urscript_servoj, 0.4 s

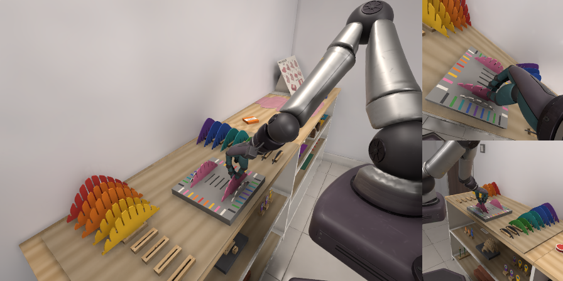R joints 45 51 72 140 -130 49 108, 411 120 97, 8 3 -100, 97 21 8, 0, tips 15 40 124, 23 52 125, 6 53 125, -10 43 56, -22 42 51. Torso joints 662. Base. Camera 14 503 524, 71 -52 -48, -61 -79 -5
servoj([0.7902, 0.8961, 1.2517, 2.4452, -2.2656, 0.8532, 1.8910])
rq_move(255)
set_thumb([0.015, 0.040, 0.124])
set_index([0.023, 0.052, 0.125])
set_middle([0.006, 0.053, 0.125])
set_ring([-0.010, 0.043, 0.056])
set_little([-0.022, 0.042, 0.051])
set_torso([0.662])
set_base([0.000, 0.000, 0.0000])

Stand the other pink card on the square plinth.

servoj([0.7666, 0.9423, 1.2093, 2.4431, -2.3215, 0.8817, 1.9102])
set_thumb([0.018, 0.056, 0.118])
set_index([0.021, 0.042, 0.121])
set_middle([0.005, 0.046, 0.121])
set_ring([-0.010, 0.042, 0.056])
set_little([-0.021, 0.042, 0.051])
